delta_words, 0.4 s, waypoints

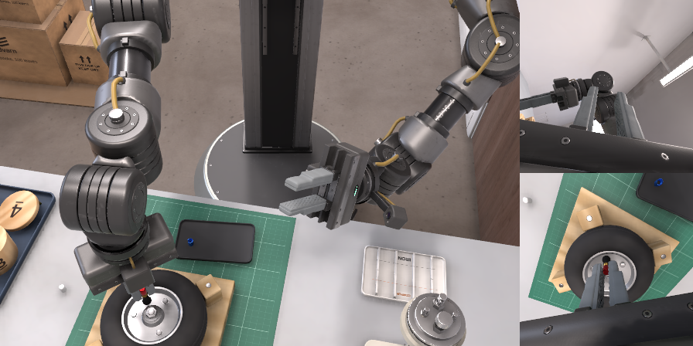R -168 655 322, 0 100 0, 88 0 48, 8. L 38 534 389, -68 -49 -55, 21 -85 49, 24. Camera 1554, -1 78 62, 100 1 0

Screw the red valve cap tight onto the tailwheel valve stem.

R up 1 cw 50 close 8 L right 0
